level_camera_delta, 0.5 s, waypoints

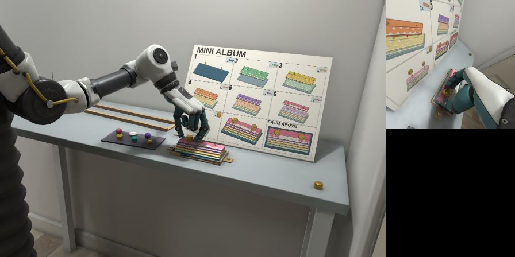R 4 342 839, -1 100 0, 95 1 -30, 32, tips 15 23 124, 24 70 125, 6 70 125, -10 41 63, -22 40 57. Base. Camera 390, 2 36 93, 100 -4 0

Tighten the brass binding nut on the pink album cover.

R501500500501368500501t500501500i500500500m500500500r500500503l500500502 B500500500
